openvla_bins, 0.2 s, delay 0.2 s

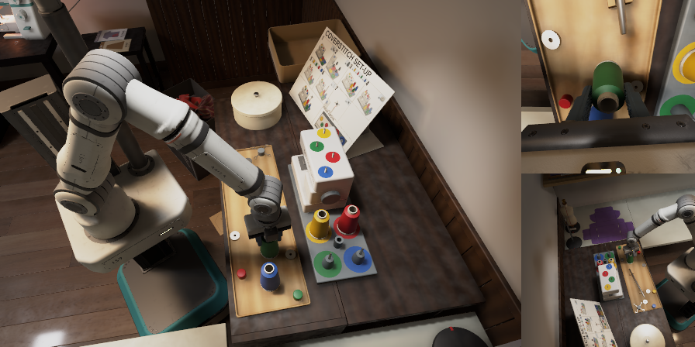R 23 181 876, 5 60 80, 97 -23 11, 44. Base. Camera 1762, -5 -60 -80

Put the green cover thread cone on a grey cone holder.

142 116 105 128 128 128 90 128 128 128
